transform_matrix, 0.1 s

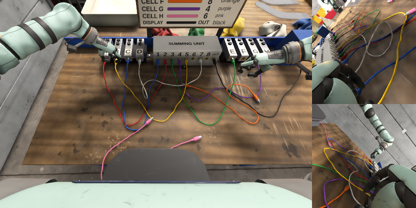R 430 -320 144, 4 29 -95, 14 94 30, 14, tips 14 21 91, 14 58 92, 5 36 62. L 543 191 86, -1 1 -100, 2 100 1, 13, tips 14 -21 90, 14 -57 92, 5 -36 62. Base. Head 0 57. Camera 111 -1 527, 45 0 -89, 0 -100 0
right matrix: -0.989 0.142 0.042 0.430 0.148 0.944 0.294 -0.320 0.002 0.297 -0.955 0.144; gripper: 0.014; thumb: 0.014 0.021 0.091; index: 0.014 0.058 0.092; middle: 0.005 0.036 0.062
left matrix: -1.000 0.023 -0.008 0.543 0.023 1.000 0.008 0.191 0.008 0.008 -1.000 0.086; gripper: 0.013; thumb: 0.014 -0.021 0.090; index: 0.014 -0.057 0.092; middle: 0.005 -0.036 0.062
base: 0.000 0.000 0.000
head: 0.002 1.000

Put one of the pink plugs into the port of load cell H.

right matrix: -0.989 0.142 0.042 0.430 0.148 0.945 0.292 -0.320 0.002 0.295 -0.955 0.143; middle: 0.005 0.037 0.061
left matrix: -1.000 0.024 -0.009 0.531 0.024 1.000 0.004 0.192 0.009 0.004 -1.000 0.093; thumb: 0.015 -0.021 0.090; middle: 0.005 -0.037 0.062
